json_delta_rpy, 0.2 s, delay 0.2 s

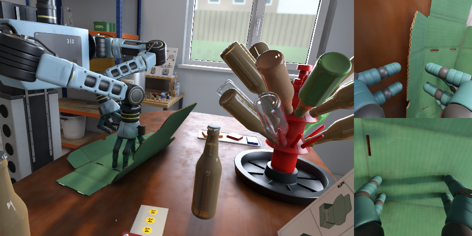R 459 -27 764, 0 0 -100, -15 99 0, 109, tips 19 -62 131, 19 62 131, -19 63 131, -19 -62 131. L 319 83 790, 43 6 -90, 90 4 43, 34, tips 19 25 110, 19 -25 110, -19 -25 110, -19 25 110. Base. Camera 907 -622 1136, -41 87 -29, 89 44 7

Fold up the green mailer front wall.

{"right": {"grip": 0.96}, "left": {"position": {"x": 17.1, "y": 0.2, "z": -0.1}, "rotation": {"roll": 0.3, "pitch": 0.6, "yaw": -0.3}}}
